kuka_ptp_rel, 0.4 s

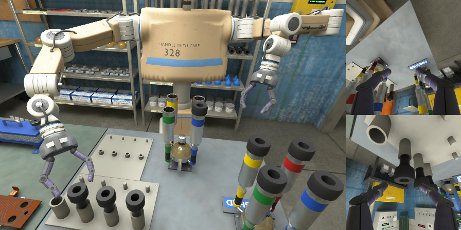R joints 83 48 -107 64 -23 16 -9, 608 -354 909, 58 41 -71, -57 82 0, 70, tips 0 -43 146, 0 43 147. L joints 110 57 -98 138 -72 -1 42, 343 249 1001, 27 -22 -94, 65 76 0, 54, tips 0 36 146, 0 -35 147. Torso joints 523. Base. Camera 950 -104 1357, -84 5 -54, 4 100 3

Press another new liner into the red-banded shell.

R: PTP_REL {A1 0.02, A2 -0.02, A3 0.04, A4 0.24, A5 -0.03, A6 -0.24, A7 0.10}
L: GRIP(54.3)
